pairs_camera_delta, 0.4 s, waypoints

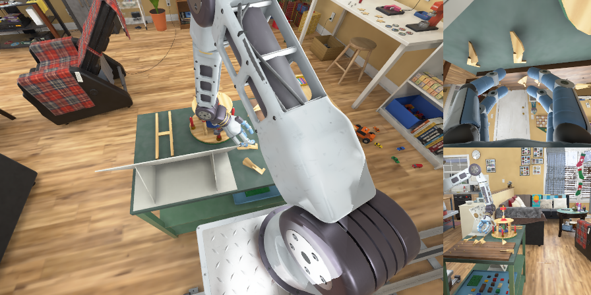R 119 -43 786, 68 42 60, 0 -82 57, 36, tips 19 -26 147, 18 26 147, -18 25 147, -18 -25 147. Base. Camera 703, 0 -57 -82

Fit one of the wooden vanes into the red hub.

position x=+14 y=+18 z=+29 rotation rx=+0.2 ry=+2.6 rz=+1.8 index index_x=+0 index_y=+0 index_z=+0 middle middle_x=+0 middle_y=+0 middle_z=+0 ring ring_x=+0 ring_y=+0 ring_z=+0 | base forward=+0 left=+0 turn_left=+0.0
